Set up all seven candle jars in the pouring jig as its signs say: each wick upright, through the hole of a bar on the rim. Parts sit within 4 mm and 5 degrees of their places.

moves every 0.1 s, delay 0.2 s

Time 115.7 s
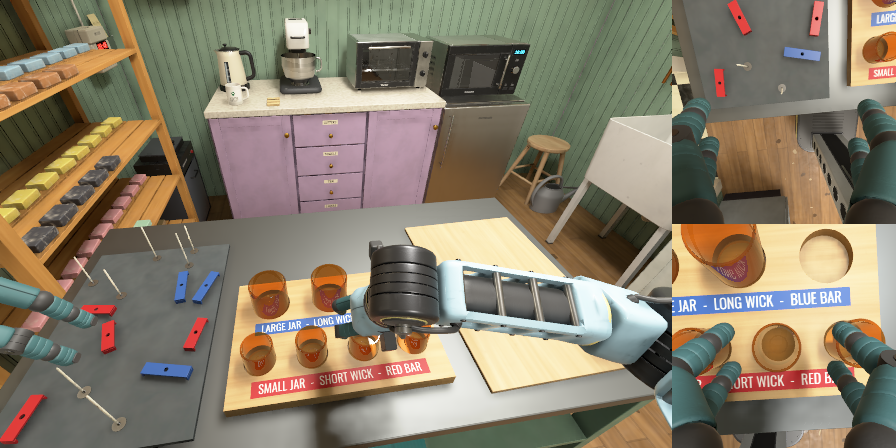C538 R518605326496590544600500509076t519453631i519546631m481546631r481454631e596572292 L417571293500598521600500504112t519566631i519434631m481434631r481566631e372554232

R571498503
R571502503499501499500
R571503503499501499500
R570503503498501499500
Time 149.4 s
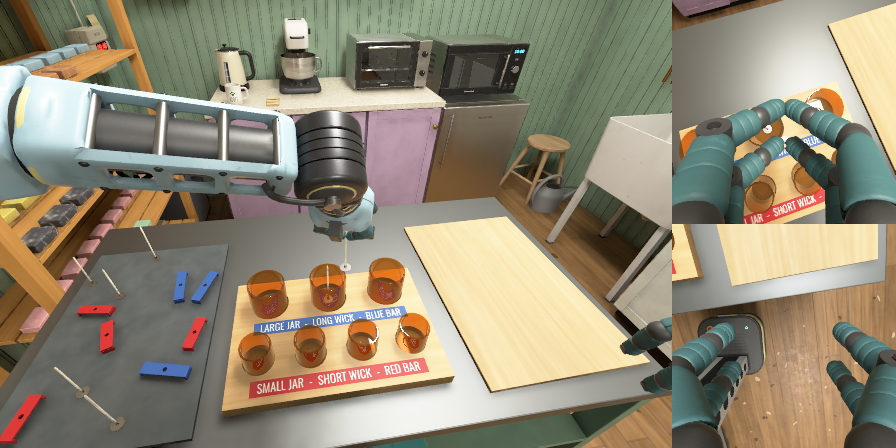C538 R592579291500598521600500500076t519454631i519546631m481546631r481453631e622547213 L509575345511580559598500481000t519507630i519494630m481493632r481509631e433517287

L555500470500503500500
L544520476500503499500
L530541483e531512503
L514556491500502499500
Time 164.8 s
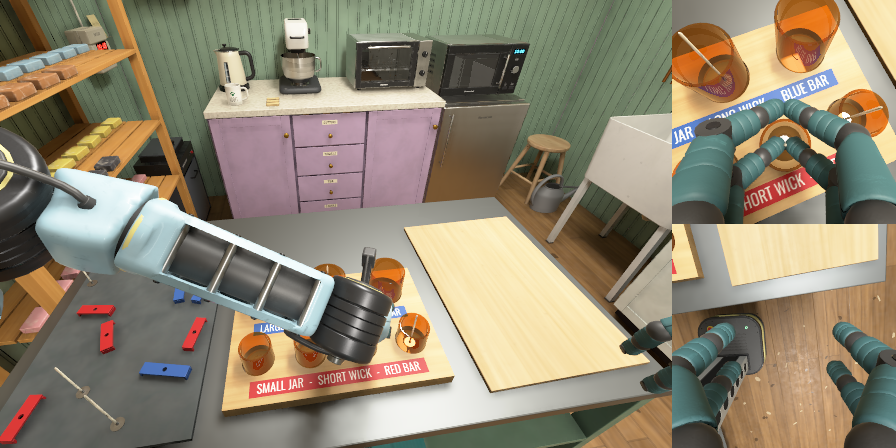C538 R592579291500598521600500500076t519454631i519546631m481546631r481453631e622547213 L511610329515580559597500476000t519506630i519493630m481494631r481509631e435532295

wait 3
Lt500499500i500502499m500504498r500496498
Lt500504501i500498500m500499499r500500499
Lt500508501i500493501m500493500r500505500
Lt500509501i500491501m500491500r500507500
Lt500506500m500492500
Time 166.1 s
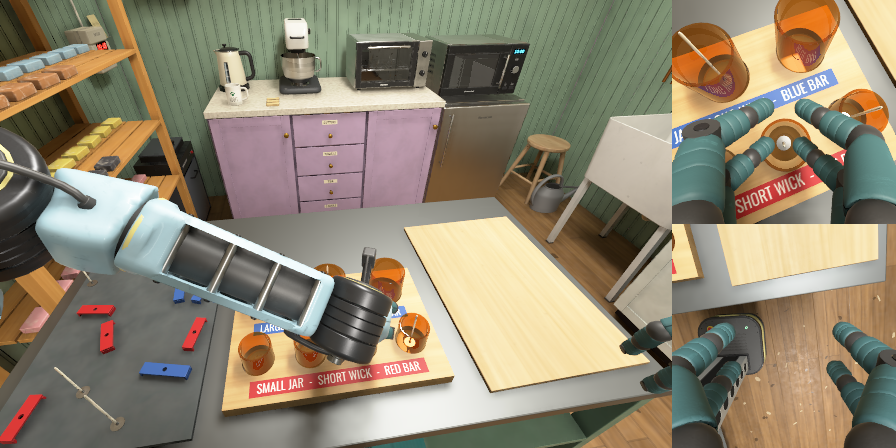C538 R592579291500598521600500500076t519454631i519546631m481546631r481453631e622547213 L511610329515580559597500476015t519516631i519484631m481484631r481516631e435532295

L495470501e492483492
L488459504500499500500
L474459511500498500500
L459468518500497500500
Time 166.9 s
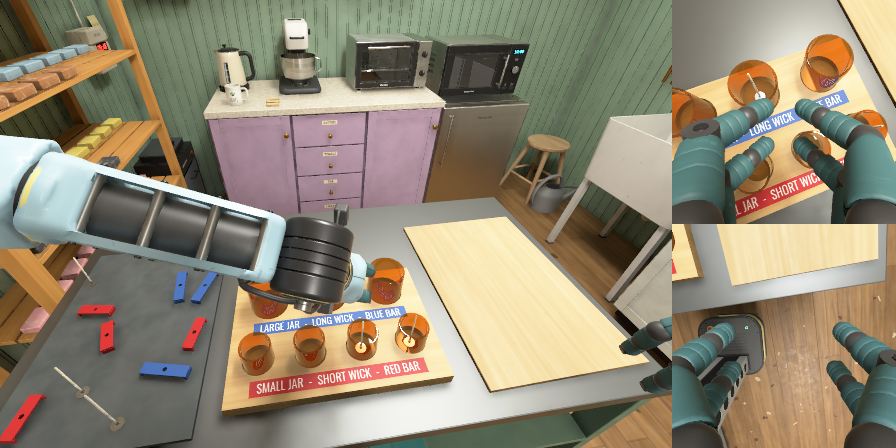C538 R592579291500598521600500500076t519454631i519546631m481546631r481453631e622547214 L496594336513580559598500479016t519516631i519484631m481484631r481516631e416525288

L438503529500495501500e462509482
L438503529500495500500e465511482
L438503529500495500500
L437503529501495500500
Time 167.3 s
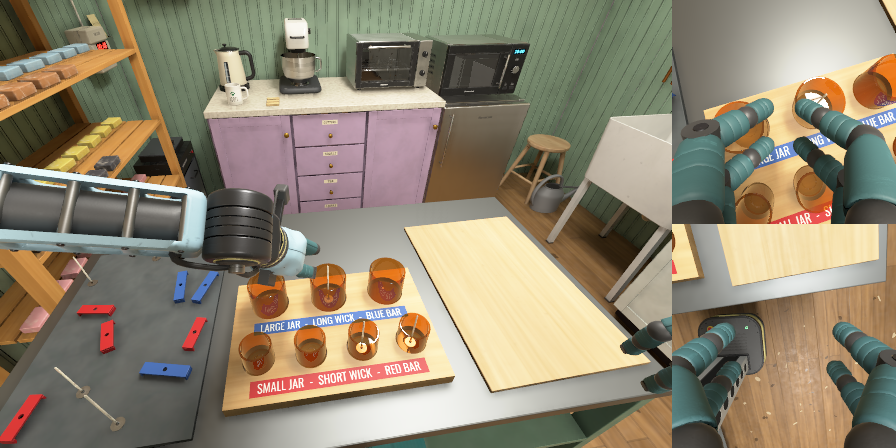C538 R592579291500598521600500500076t519454631i519546631m481546631r481453631e622547213 L472594348509580559599500485016t519516631i519484631m481484631r481516631e402528281

L438503529501495500500
L438504529501495501500
L438504528500495501500
L438504529500495501500e487508489
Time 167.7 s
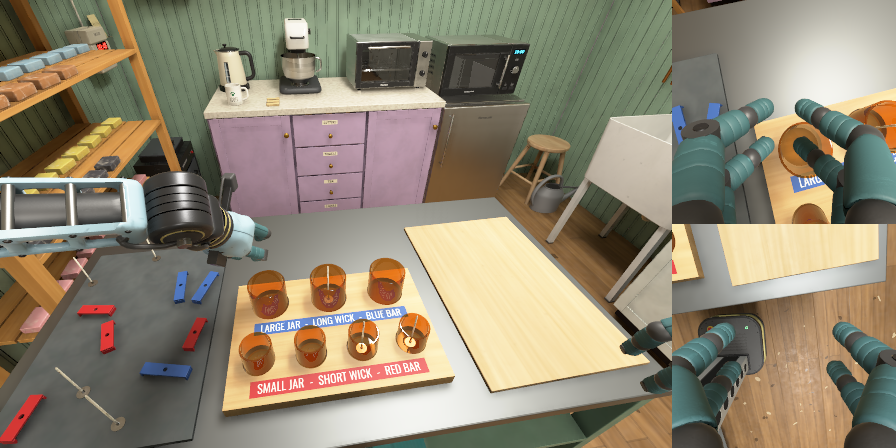C538 R592579291500598521600500500076t519454631i519546631m481546631r481453631e622547213 L454595357506580560600499490016t519516631i519484631m481484631r481516631e393533275

L438503529500495500500
L438502529501495500500
L438502529501496500500
L438503529501496501500
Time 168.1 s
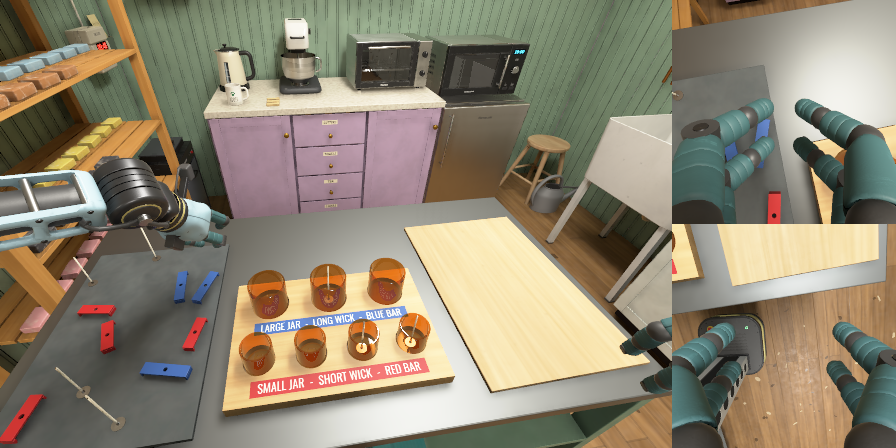C538 R592579291500598521600500500076t519454631i519546631m481546631r481453631e622547213 L432597367503580560600500496016t519516631i519484631m481484631r481516631e388537272

L439503529501495501500
L439503529500495501500
L443503527500495500500
L448502525501496500500
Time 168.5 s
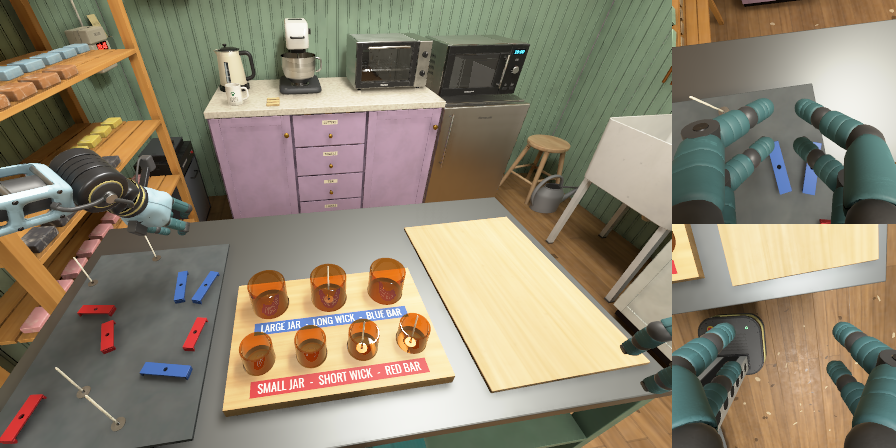C538 R592579291500598521600500500076t519454631i519546631m481546631r481453631e622547213 L410598378500580560600500501016t519516631i519484631m481484631r481516631e388541273

L457502520501496500500
L466501516
L478500510
L489500505
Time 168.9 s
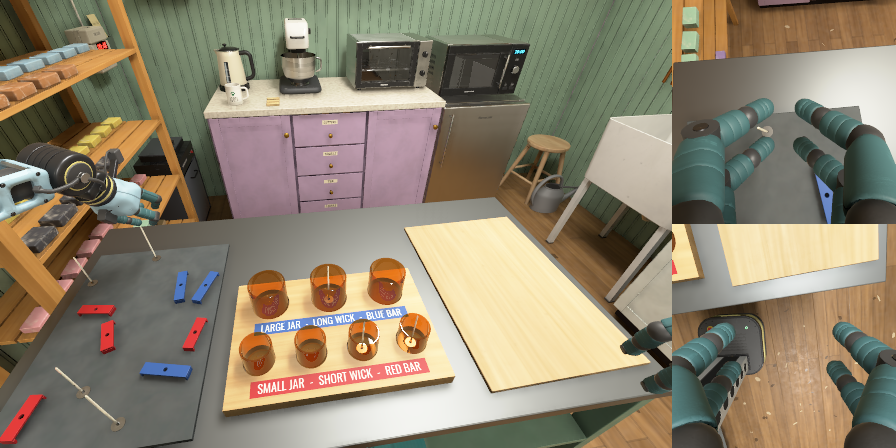C538 R592579291500598521600500500076t519454631i519546631m481546631r481453631e622547213 L392599386497580560600500505016t519516631i519484631m481484631r481516631e391546278

hold
L500499500
hold
hold
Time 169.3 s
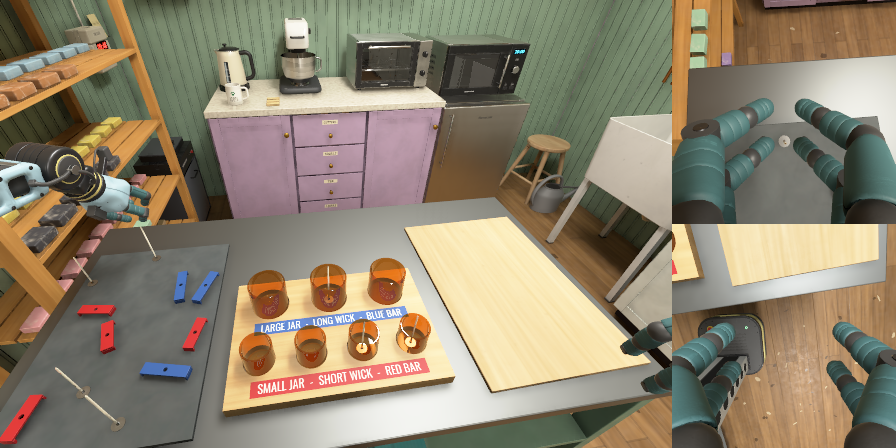C538 R592579291500598521600500500076t519454631i519546631m481546631r481453631e622547213 L388600388496580560600500506016t519516631i519484631m481484631r481516631e392547279

L501508499
L501516499
L500522499
L500520499
L500513498
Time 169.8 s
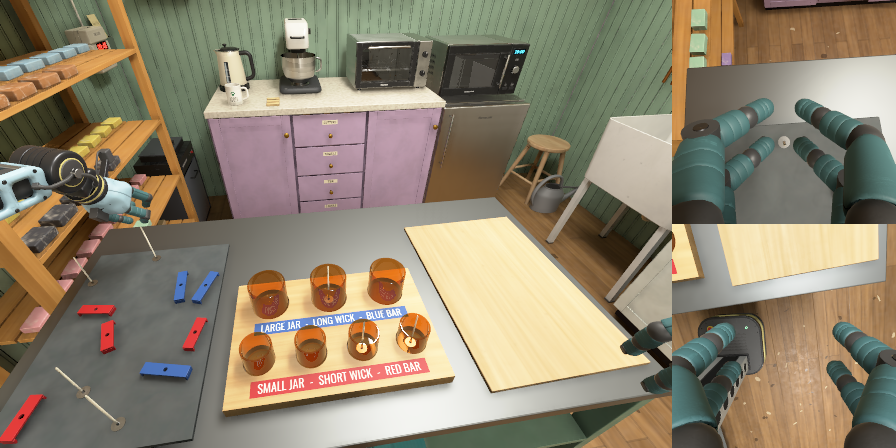C538 R592579291500598521600500500076t519454631i519546631m481546631r481453631e622547213 L388603389496580560600500506016t519516631i519484631m481484631r481516631e392549280

L500506498
hold
hold
hold
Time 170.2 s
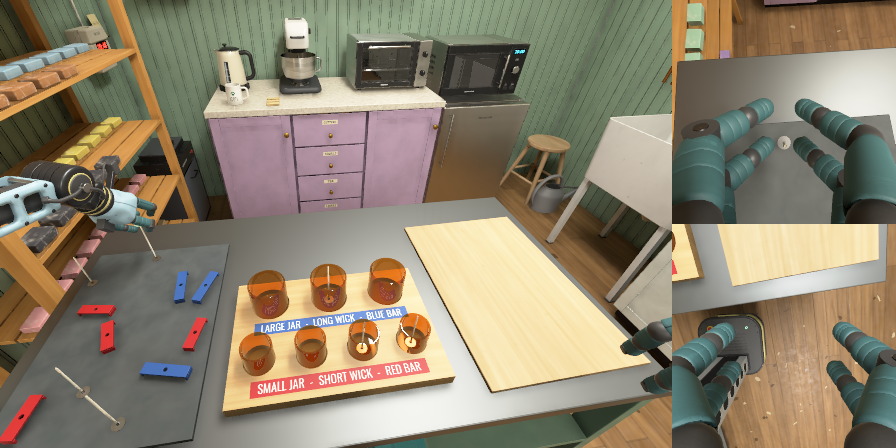C538 R592579291500598521600500500076t519454631i519546631m481546631r481453631e622547213 L388608388496580560600500506016t519516631i519484631m481484631r481516631e392550280

hold
hold
L501499499
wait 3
Lt500495500i500505500m500505500r500495500
hold
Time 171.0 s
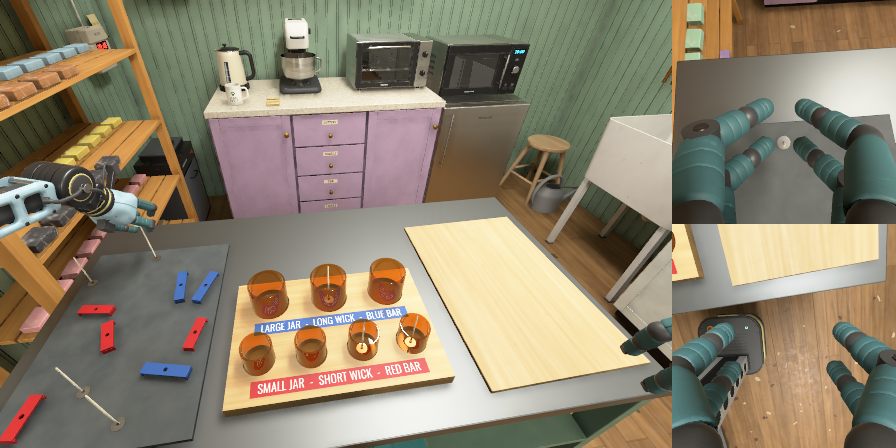C538 R592579291500598521600500500076t519454631i519546631m481546631r481453631e622547213 L388608388496580560600500506016t519516631i519484631m481484631r481516631e392550280

Lt500495500i500505500m500505500r500495500
Lt500495500i500505500m500505500r500495500
Lt500495500i500505500m500505500r500495500
Lt500495500i500505500m500505500r500495500
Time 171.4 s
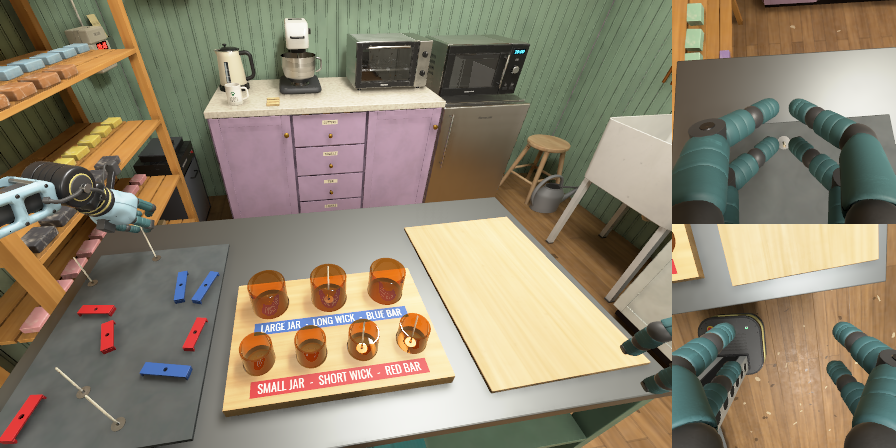C538 R592579291500598521600500500076t519454631i519546631m481546631r481453631e622547213 L388608388496580560600500506002t519509631i519490631m481490631r481510631e392550280

Lt500496500i500505500m500505500r500495500
Lt500498499i500504498m500504498r500496498
Lt500498498i500504497m500505497r500495497
Li500504497
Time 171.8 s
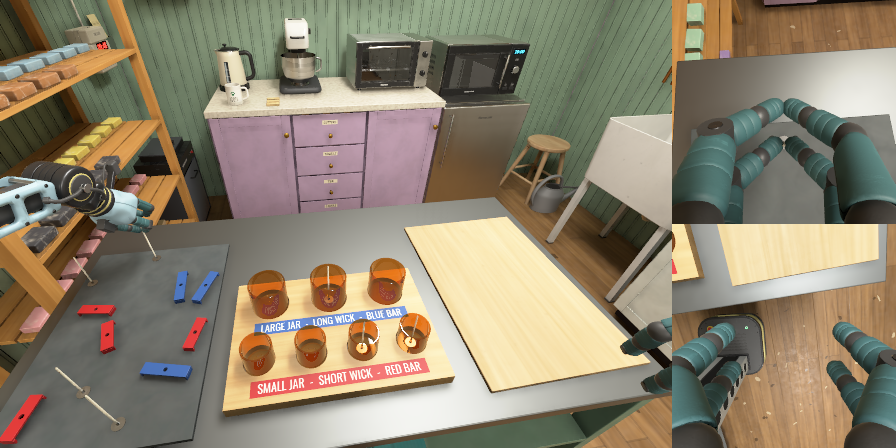C538 R592579291500598521600500500076t519454631i519546631m481546631r481453631e622547213 L388607388496580560600500506000t519506631i519493632m481492632r481508632e392550280

Lm500504498
hold
L502498498e502494501
L507492495e499491498
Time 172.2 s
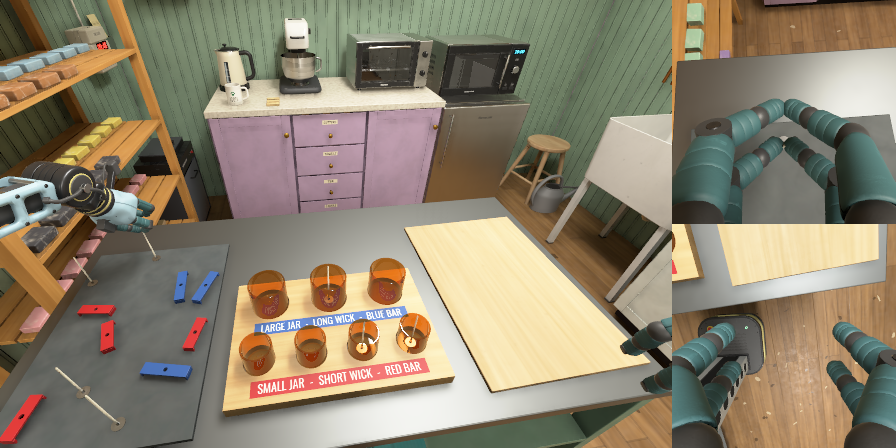C538 R592579291500598521600500500076t519454631i519546631m481546631r481453631e622547213 L388608388496580560600500506000t519506630i519493630m481492631r481508631e392550280

L515484491
L528478485
L540475480
L550474475
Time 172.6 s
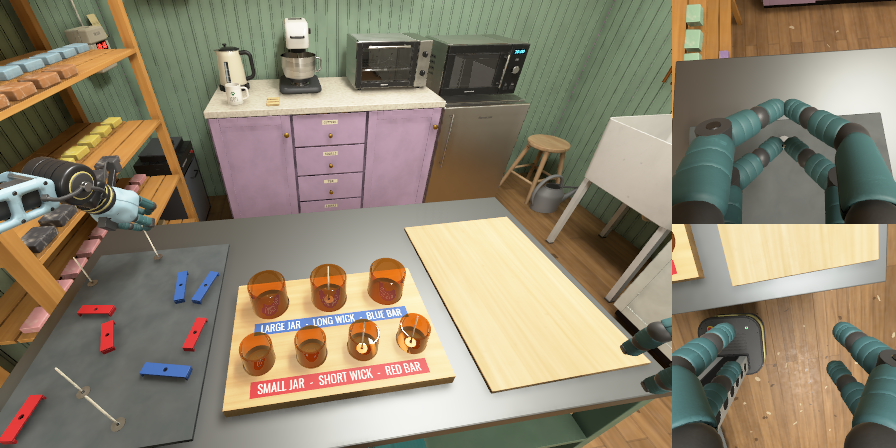C538 R592579291500598521600500500076t519454631i519546631m481546631r481453631e622547213 L393604386496580560600500506000t519506630i519493630m481492631r481508631e391546277

L556475472e494485488
L559475471
L559476471
L560475471
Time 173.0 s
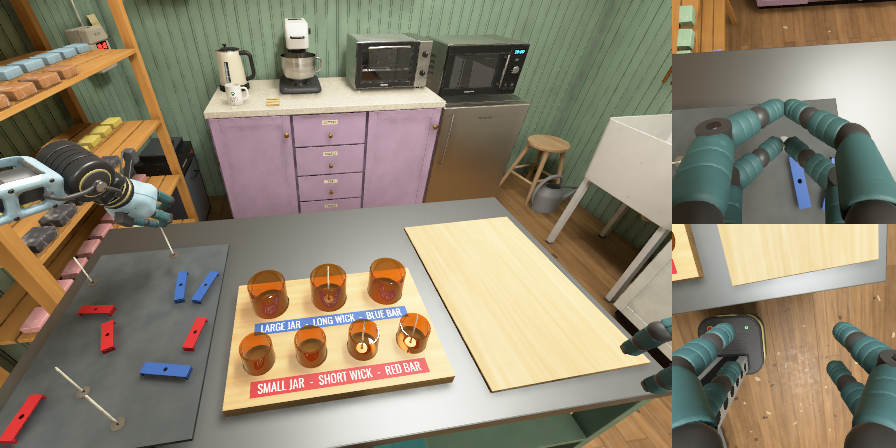C538 R592579291500598521600500500076t519454631i519546631m481546631r481453631e622547213 L411595378496580560600500506000t519506630i519493630m481492631r481508631e388539273

L560476470
L560476470
L560476470
L560477471
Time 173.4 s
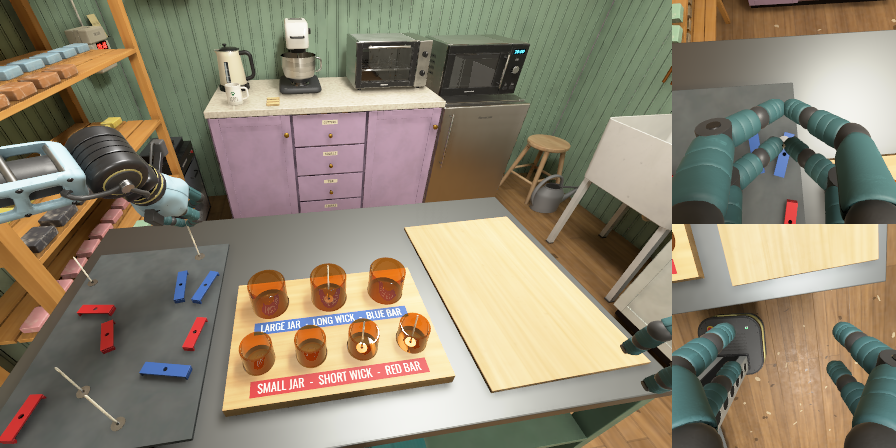C538 R592578291500598521600500500076t519454631i519546631m481546631r481453631e622547213 L432586368496579561600500507000t519506630i519493630m481492631r481508631e390534272

L560478471499501500500e521478510
L560484470e525478512
L558494471500501500500e527481514
L546518476e523493516
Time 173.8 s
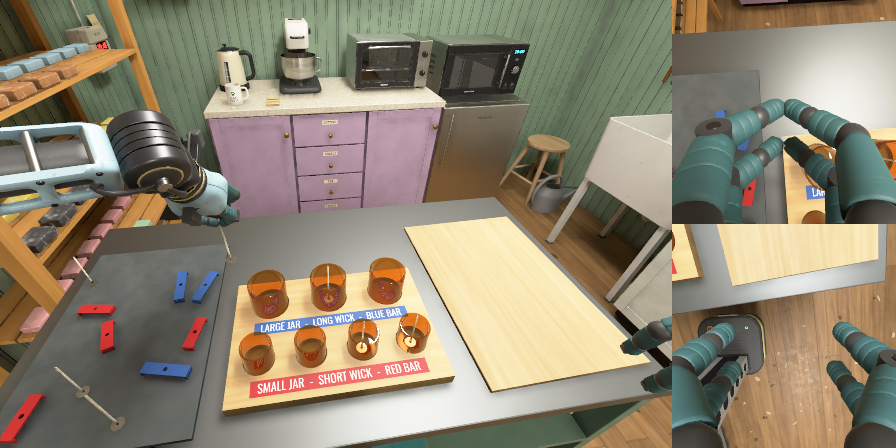C538 R592579291500598521600500500076t519454631i519546631m481546631r481453631e622547213 L453579358496580560600500506000t519506630i519493630m481492631r481508631e397527276

L531540484
L514552492
L505552496t500499499
L500543498
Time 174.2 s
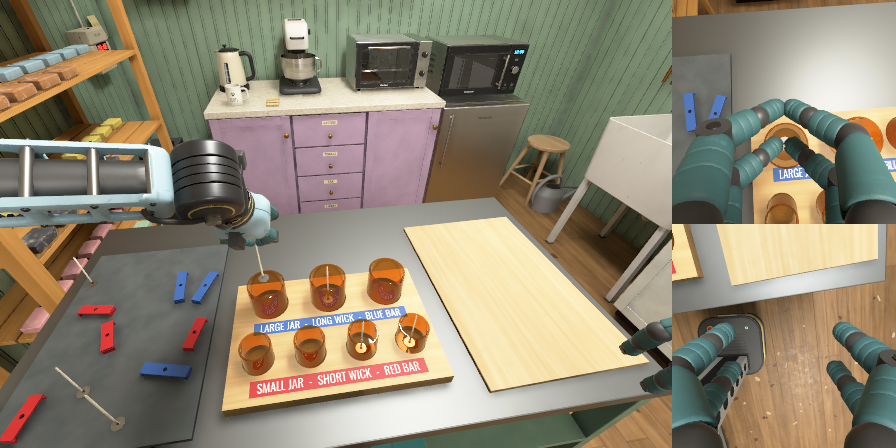C538 R592579291500598521600500500076t519454631i519546631m481546631r481453631e622547213 L465590352496580560600501506000t519506630i519493630m481492631r481508631e403527282

L499533498
L499519498t500498500
hold
hold
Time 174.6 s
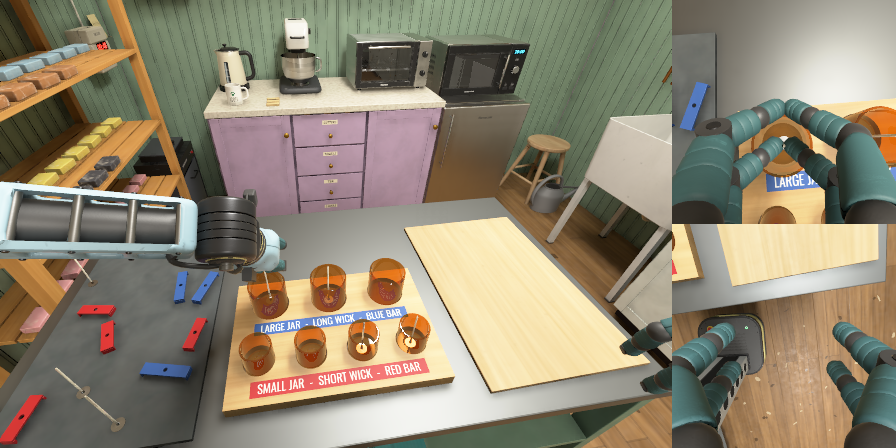C538 R592579291500598521600500500076t519454631i519546631m481546631r481453631e622547213 L466602352496580560600500506000t519507630i519494630m481492631r481508631e404532285

L499500499
Lt500498499
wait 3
L498499499
hold
hold
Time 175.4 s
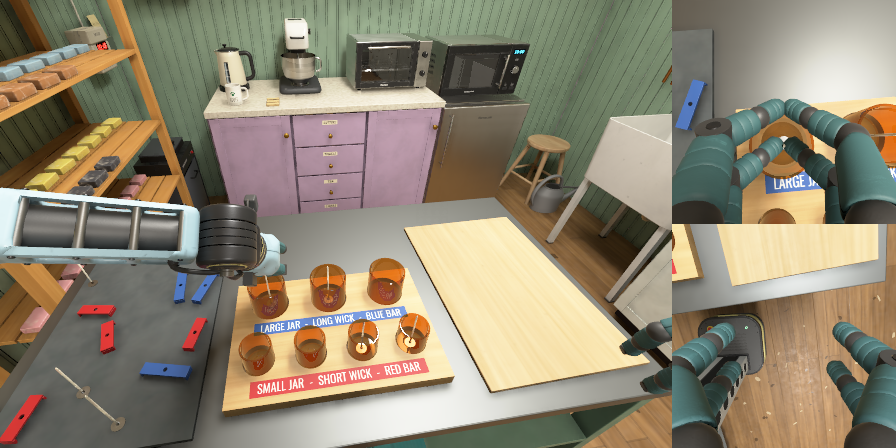C538 R592579291500598521600500500076t519454631i519546631m481546631r481453631e622547213 L466603352497580560600500505000t519507630i519494630m481492631r481508631e404533285

hold
L499502499
L498505499i500503499
L498507499
L498507499
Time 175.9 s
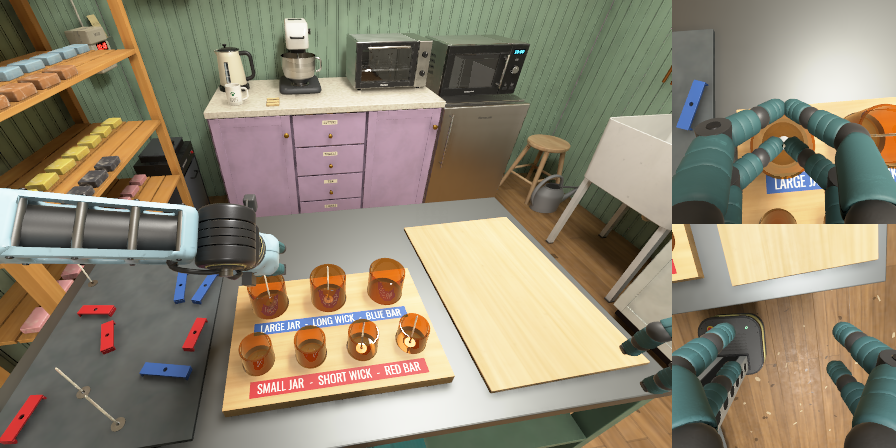C538 R592579291500598521600500500076t519454631i519546631m481546631r481453631e622547213 L466604352497580560600500505000t519507630i519494630m481492631r481508631e404533285

hold
hold
hold
hold
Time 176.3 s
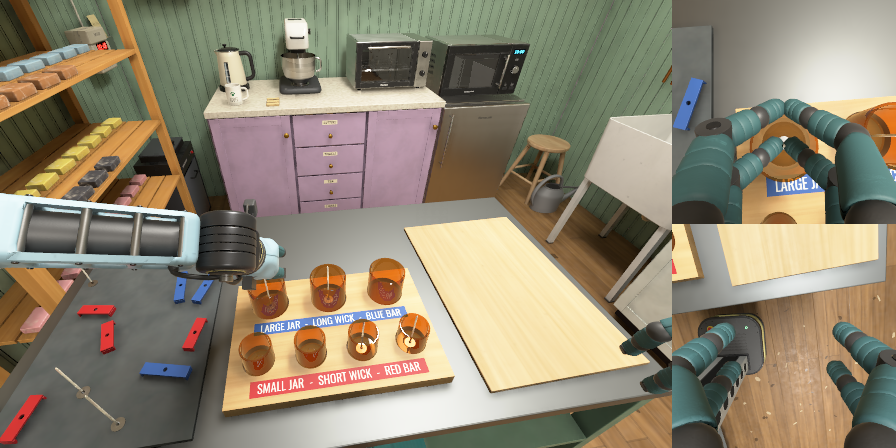C538 R592579291500598521600500500076t519454631i519546631m481546631r481453631e622547213 L465606352497580560600500505000t519507630i519493630m481492631r481508631e404534285

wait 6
Lt500501500i500501499m500501499r500499499
Lt500506500i500495500m500496500r500504500
Lt500509500i500491500m500493500r500508500
Li500491501m500492501
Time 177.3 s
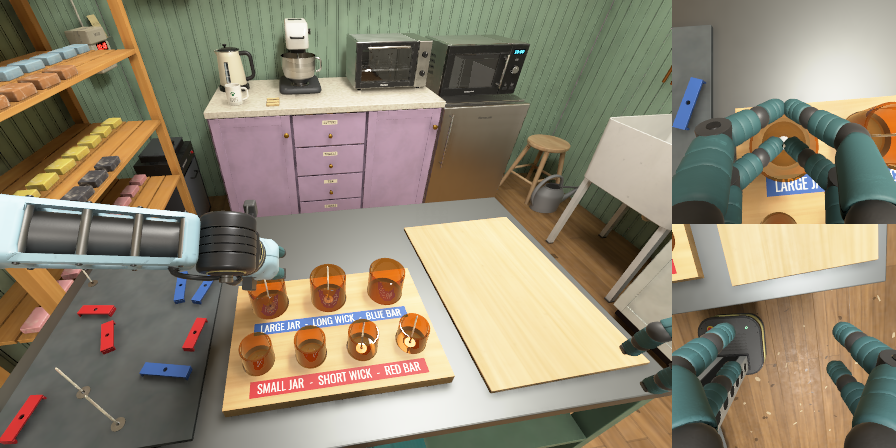C538 R592579291500598521600500500076t519454631i519546631m481546631r481453631e622547213 L465606352497580560600500505000t519508631i519493630m481492631r481508631e404534285

Lm500495500
L499498499
L499490498i500499500e500493497
L498479499e499489494
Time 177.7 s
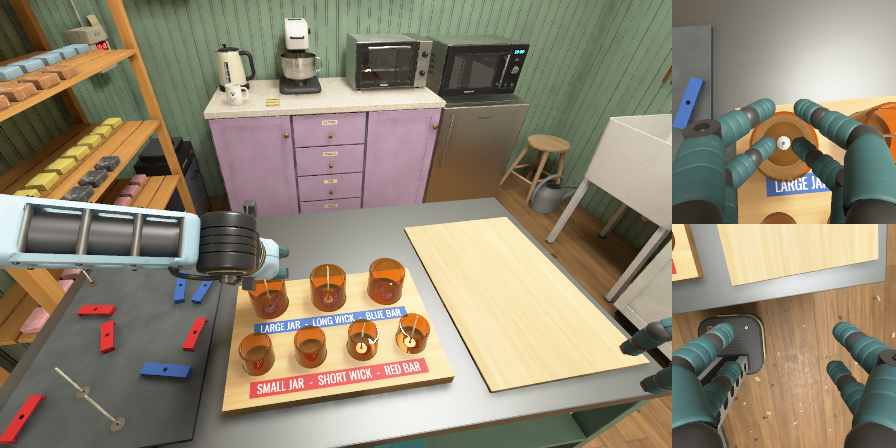C538 R592579291500598521600500500076t519454631i519546631m481546631r481453631e622547213 L465606352497580560600500505015t519516631i519484631m481484631r481515631e404534285

L493466500e494485488
L485458501
L468463504
L452476507500501500500
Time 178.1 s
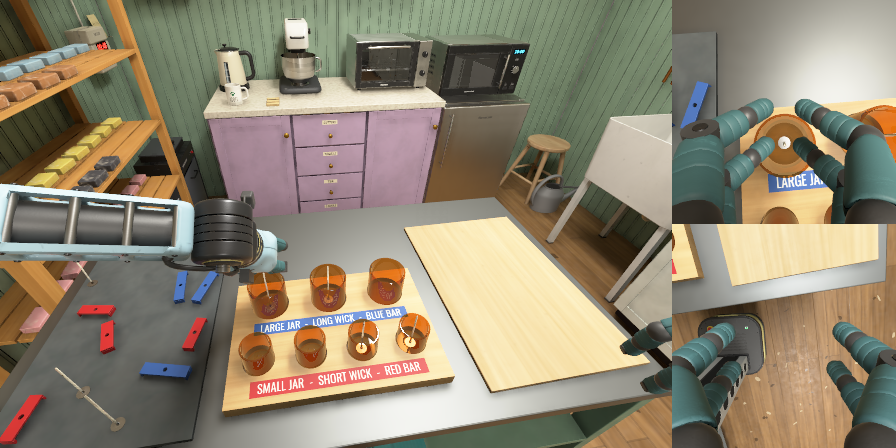C538 R592579291500598521600500500076t519454631i519546631m481546631r481453631e622547213 L464598352497580560600500505016t519516631i519484631m481484631r481516631e402529281

L439491509
L435501510
L434507510e470516472
L436509510500501500500e473521474
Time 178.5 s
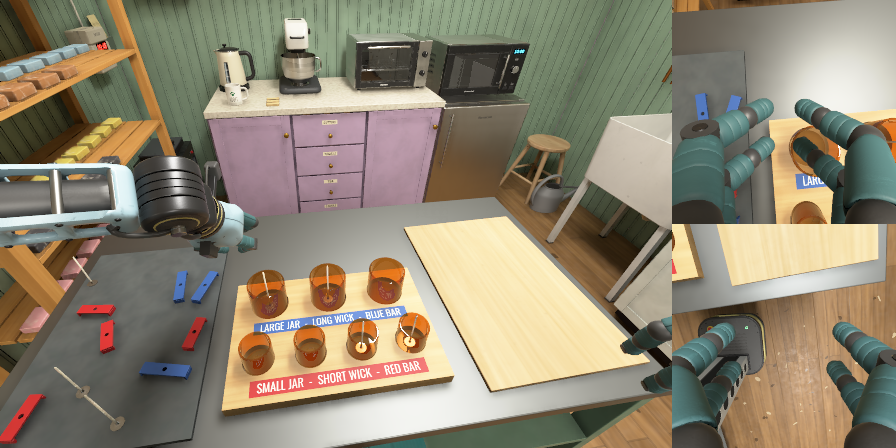C538 R592579291500598521600500500076t519454631i519546631m481546631r481453631e622547213 L448590355498580560600500504016t519516631i519484631m481484631r481516631e390532272

L436510509e475524474
L435511509
L435511509
L435510509
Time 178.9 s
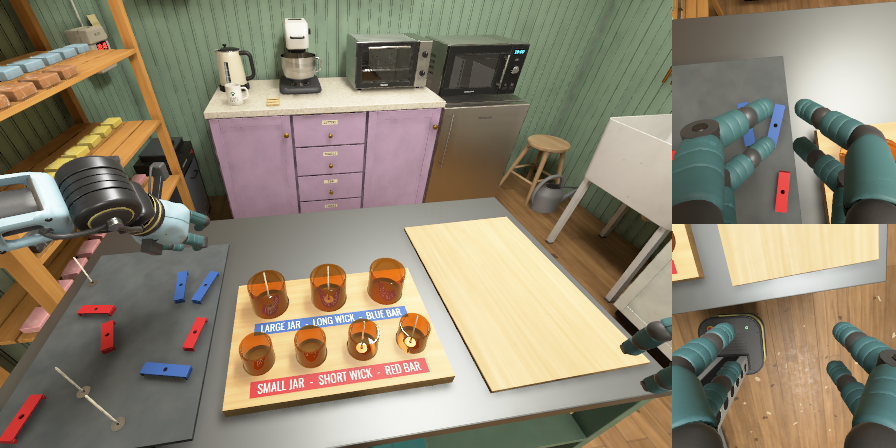C538 R592579291500598521600500500076t519454631i519546631m481546631r481453631e622547213 L426593358499580560600499503016t519516631i519484631m481484631r481516631e381540262

L435510509500500501500
L436510510
L436510510
L436510510501501500500e498506498
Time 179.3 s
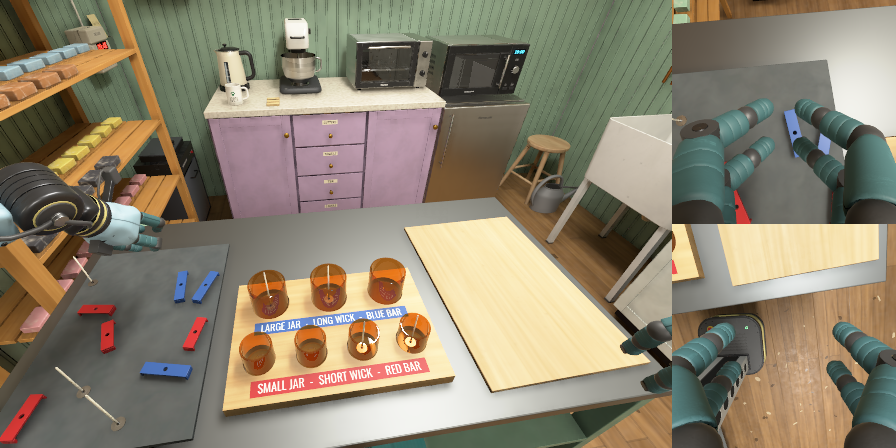C538 R592579291500598521600500500076t519454631i519546631m481546631r481453631e622547213 L403597362499580560600500503016t519516631i519484631m481484631r481516631e378545257

L436510509
L438509509
L443509508500500501500
L450507507
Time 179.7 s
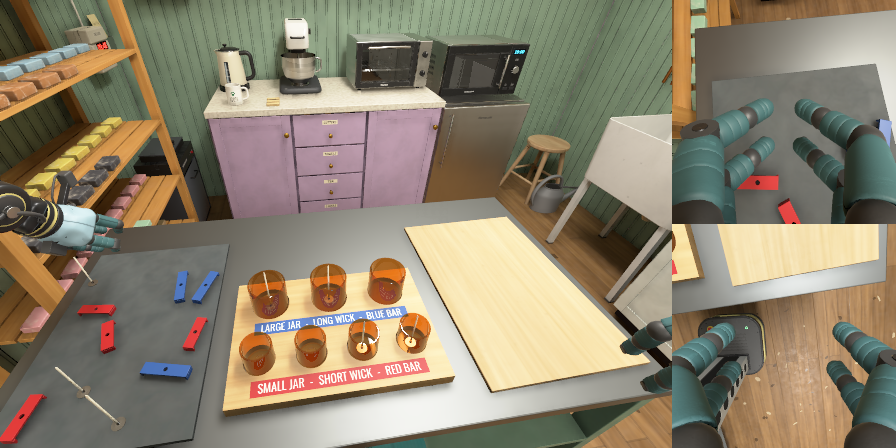C538 R592579291500598521600500500076t519454631i519546631m481546631r481453631e623547213 L381601366500580560600499502016t519516631i519484631m481484631r481516631e377548257

L461505506
L472504504
L484502502
hold
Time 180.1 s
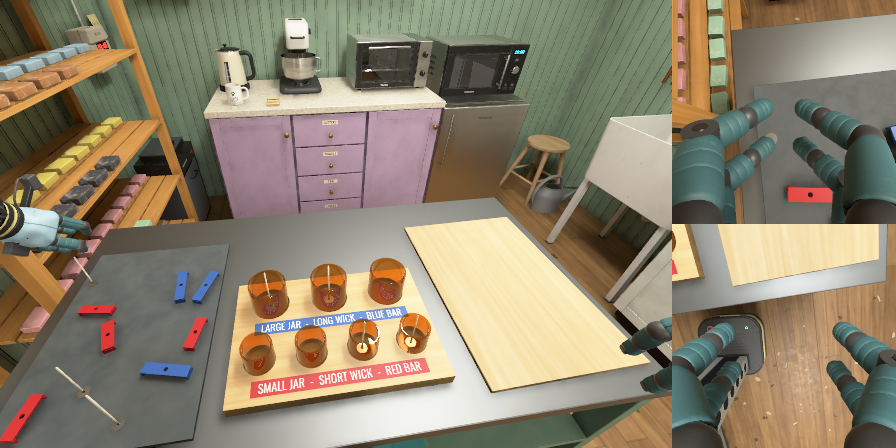C538 R592579291500598521600500500076t519454631i519546631m481546631r481453631e623547213 L363604368500580560600500501016t519516631i519484631m481484631r481516631e379550261

hold
L500499499
hold
L500501499
L501508499
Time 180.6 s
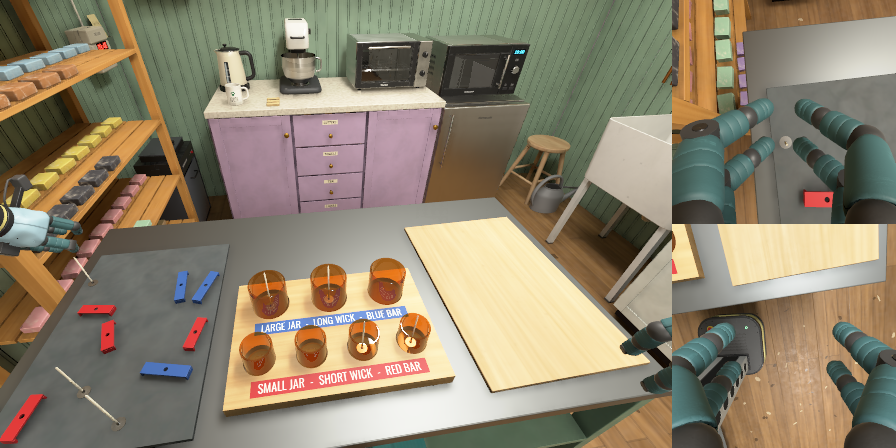C538 R592579291500598521600500500076t519454631i519546631m481546631r481453631e623547213 L361604369499580560600500502016t519516631i519484631m481484631r481516631e379550262

L502516498
L503520498
L502520498
L501513499
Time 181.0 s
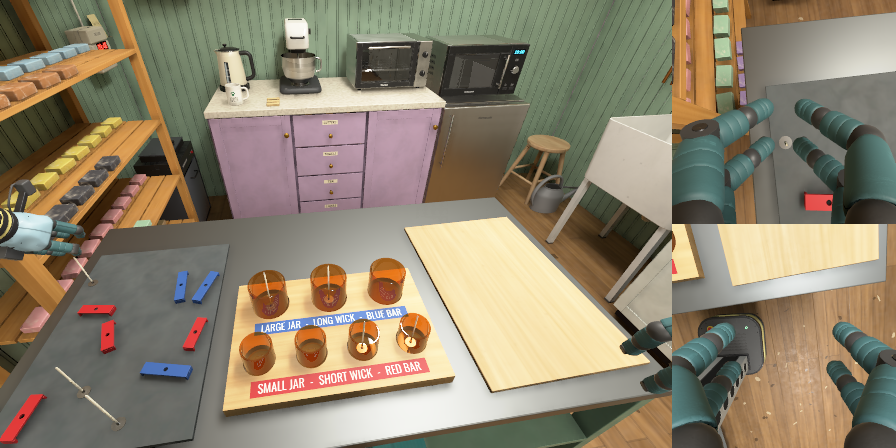C538 R592579291500598521600500500076t519454631i519546631m481546631r481453631e623547213 L361610369499580560600500502016t519516631i519484631m481484631r481516631e379552262

hold
hold
hold
hold
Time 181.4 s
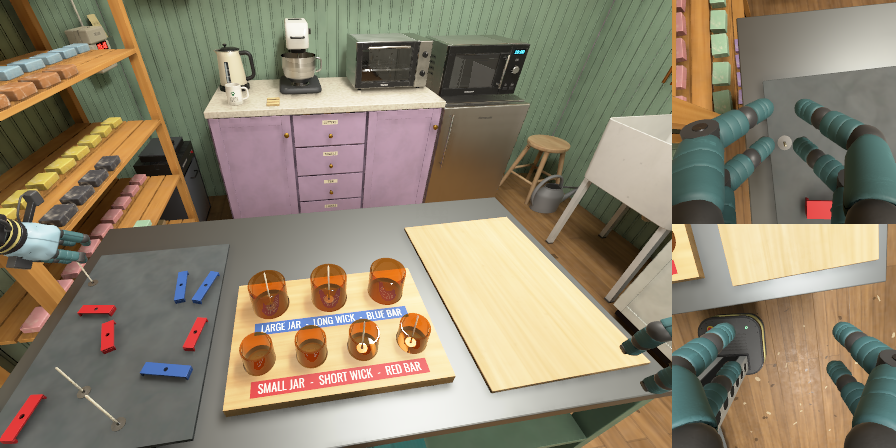C538 R592579291500598521600500500076t519454631i519546631m481546631r481453631e623547213 L361612369499580560600500502016t519516631i519484631m481484631r481516631e379553262

hold
L501499499
L502499499
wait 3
Lt500496500i500505500m500505500r500496500
hold
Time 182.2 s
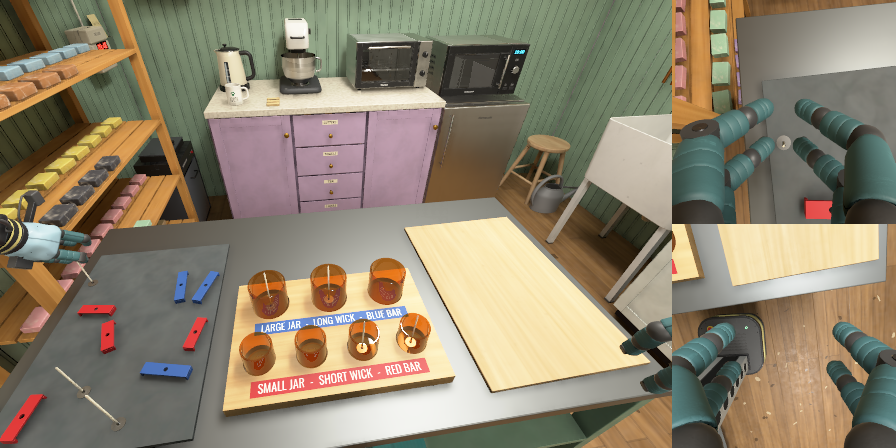C538 R592579291500598521600500500076t519454631i519546631m481546631r481453631e623547213 L362612369499580560600500502016t519516631i519484631m481484631r481516631e379553262

Li500505500r500496500
Lt500496500i500505500m500505500r500496500
Li500505500m500505500r500496500
Lt500496500i500505500r500496500
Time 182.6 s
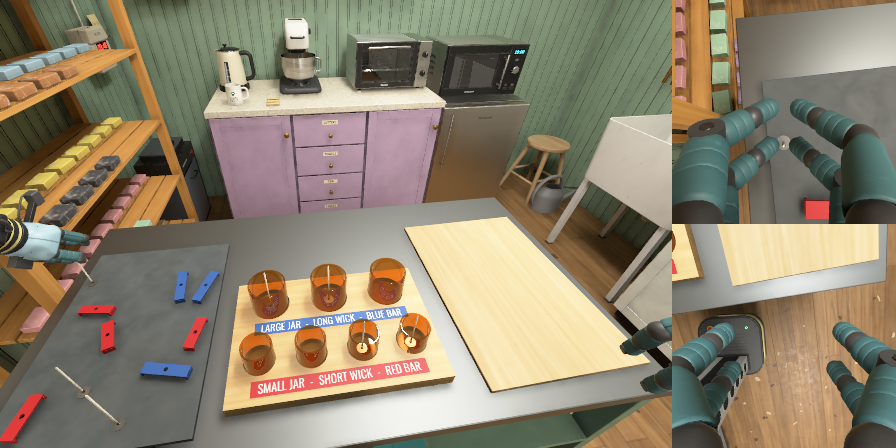C538 R592579291500598521600500500076t519454631i519546631m481546631r481453631e623547213 L362612369499580560600500502006t519511631i519489631m481489631r481512631e379553262

Lt500496500i500505500m500505500r500496500
Lt500496500m500501500r500501500
Li500501500r500499500
Lt500498499i500505498m500506498r500494498
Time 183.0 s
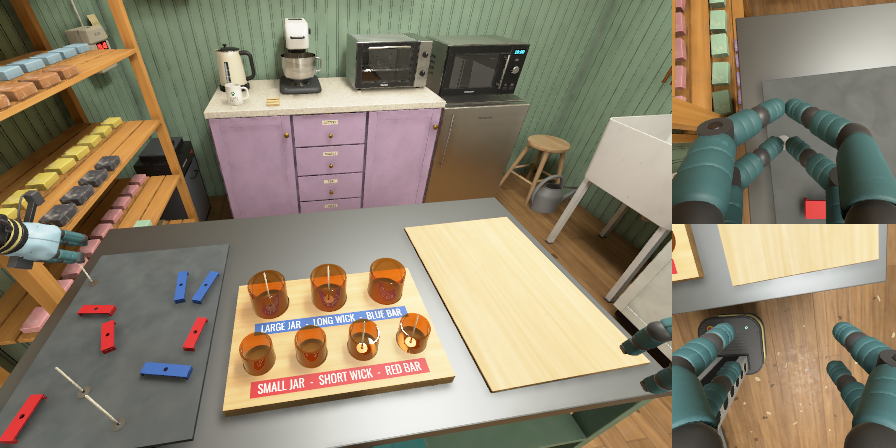C538 R592579291500598521600500500076t519454631i519546631m481546631r481453631e623547213 L362612369499580560600500502000t519507631i519494632m481492632r481509631e379553262

Li500505497m500506497
Lt500497499i500507497m500507498r500493498
Lt500497499
Lm500506498
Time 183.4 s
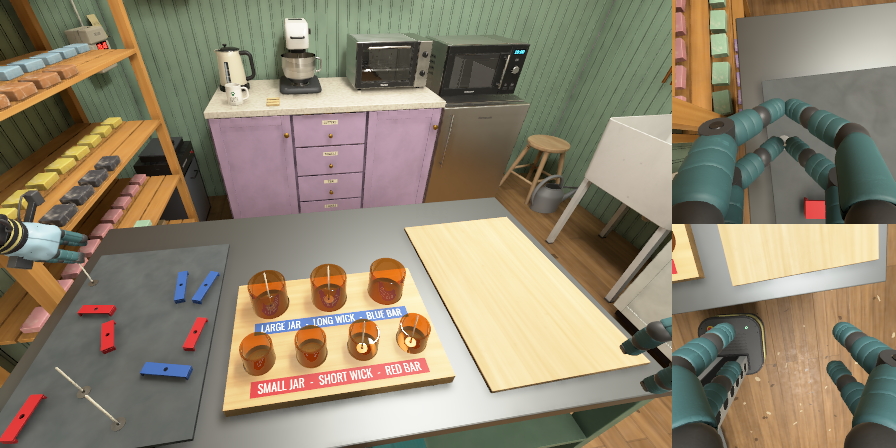C538 R592579291500598521600500500076t519454631i519546631m481546631r481453631e623547213 L362612369499580560600500502000t519507631i519494631m481493631r481508631e379553262

L501498498
L507493496
L516486493m500506497
L531481489
L544480484e492490479
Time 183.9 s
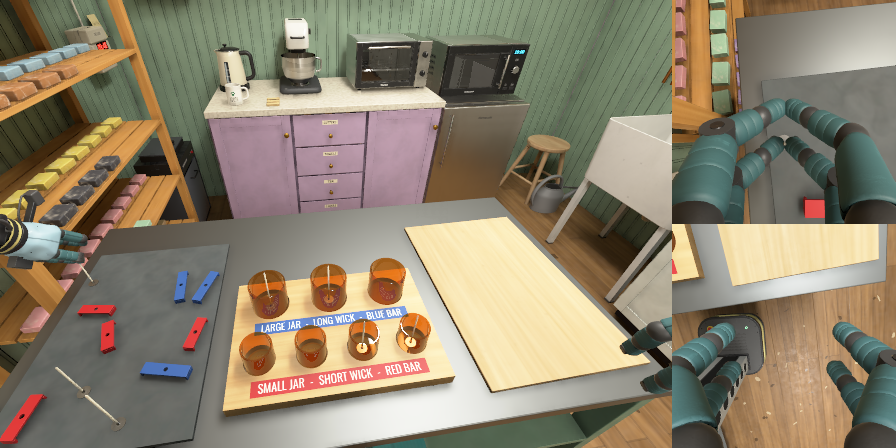C538 R592579291500598521600500500076t519454631i519546631m481546631r481453631e623547213 L363611368499580560600500502000t519507631i519495631m481493632r481508632e379552260

L555482480t500498499i500505498e492494479
L560483478
L563484478
L563484478
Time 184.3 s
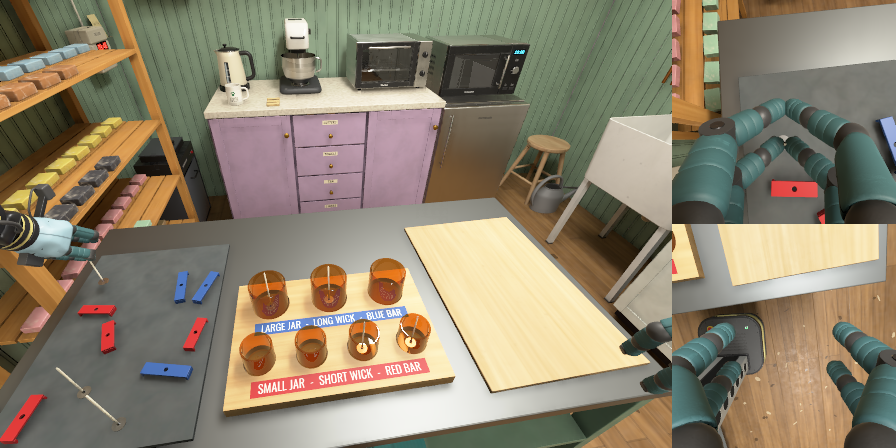C538 R592579291500598521600500500076t519454631i519546631m481546631r481453631e623547213 L378605363498580560600500502000t519507631i519495631m481493631r481508632e376550253

L564485477
L564485477
L564484477500500499500
L564484477i500504498
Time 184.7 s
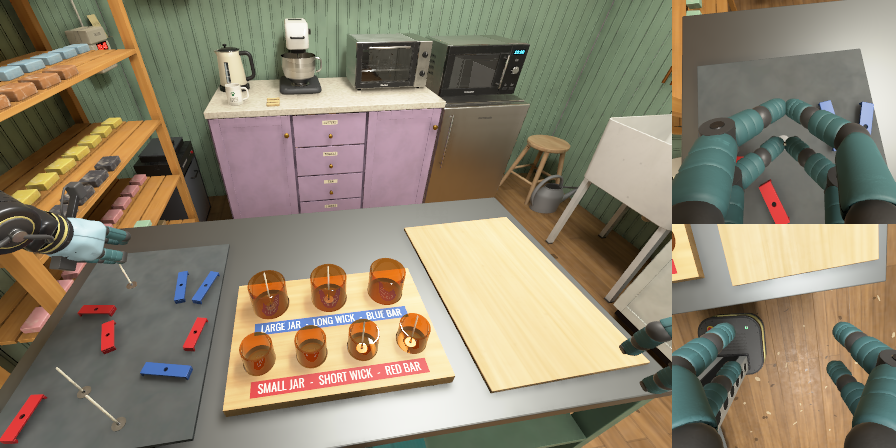C538 R592579291500598521600500500076t519454631i519546631m481546631r481453631e623547213 L400600356498580560600500502000t519507631i519495631m481493631r481508632e375549251

L564485477e508486516
L564485477499500500500
L564485477t500498499
L564485477
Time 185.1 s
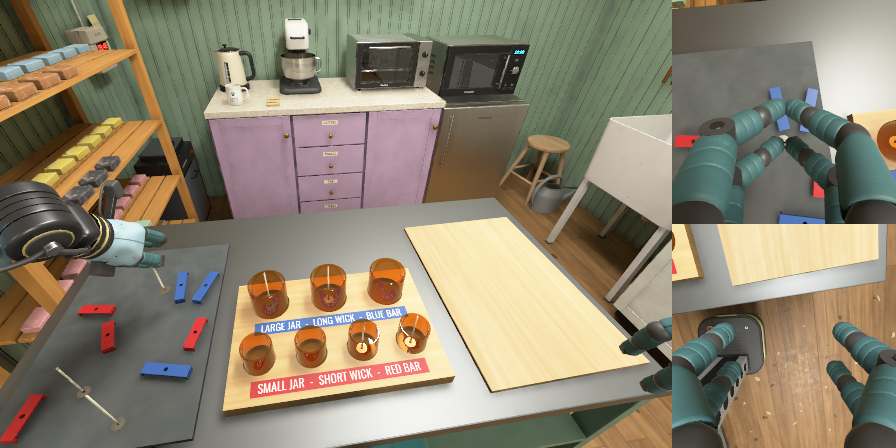C538 R592579291500598521600500500076t519454631i519546631m481546631r481453631e623547214 L422594348498579561600500503000t519507631i519495631m481493631r481508632e377545255

L564485477500500499500
L564485477e527474533
L563485477e533472534
L563486477500500500500
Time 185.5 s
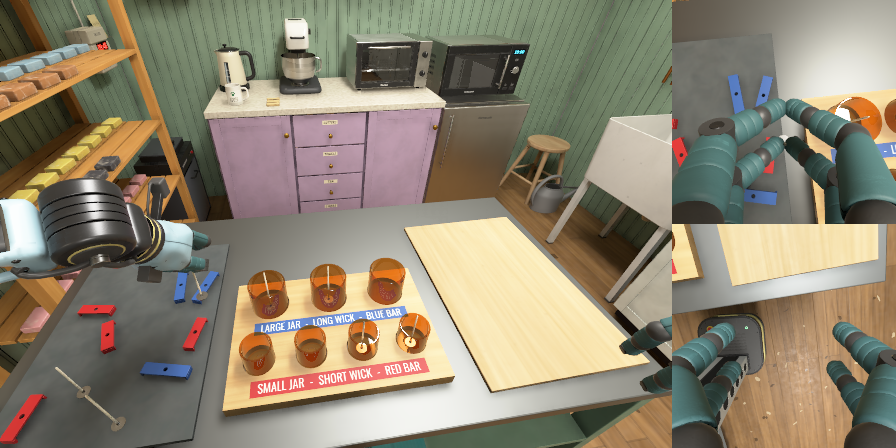C538 R592579291500598521600500500076t519454631i519546631m481546631r481453631e622547213 L444589341498580561600500503000t519508631i519495631m481493631r481508632e384538265

L563486477
L563488477
L563493477499500499500e552478530
L561503478
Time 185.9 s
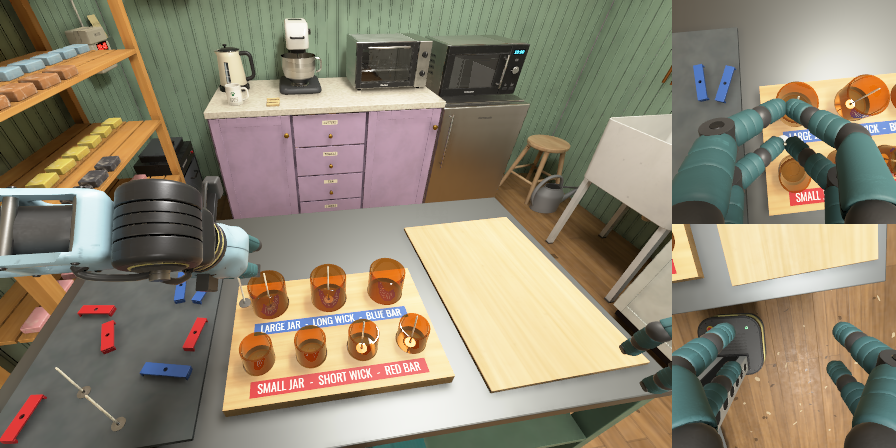C538 R592579291500598521600500500076t519454631i519546631m481546631r481453631e622547213 L466584333497579561600501504000t519508631i519495631m481493631r481508632e398528278

L548523482
L532541488500500499500t500499499
L514552493
L504551497
